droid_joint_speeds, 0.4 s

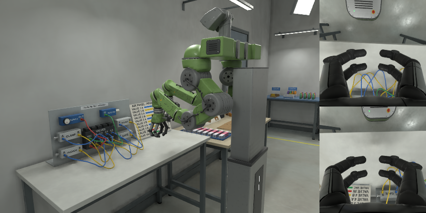R joints -16 -20 96 39 66 -155 -9, 469 -87 221, 0 0 -100, -1 100 0, 26, tips 19 -21 130, 18 21 130, -18 21 131, -18 -21 131. L joints -12 -50 95 70 65 -153 -12, 380 132 180, 0 0 -100, -2 100 0, 26, tips 18 21 131, 18 -21 131, -18 -21 131, -18 21 131. Torso joints 801. Base. Camera -473 1109 578, 64 -75 -16, -76 -65 -2

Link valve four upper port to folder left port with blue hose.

[0.00, 0.04, -0.03, -0.02, 0.00, 0.01, -0.01, 0.80, 0.000, 0.000, 0.000, 0.000, 0.000, 0.000, 0.000, 0.000, 0.000, 0.000, 0.000, 0.000, 0.01, 0.03, 0.00, -0.03, 0.00, 0.00, 0.00, 0.79, 0.000, 0.000, 0.000, 0.000, 0.000, 0.000, 0.000, 0.000, 0.000, 0.000, 0.000, 0.000, 0.000, -0.166, -0.002, 0.003]
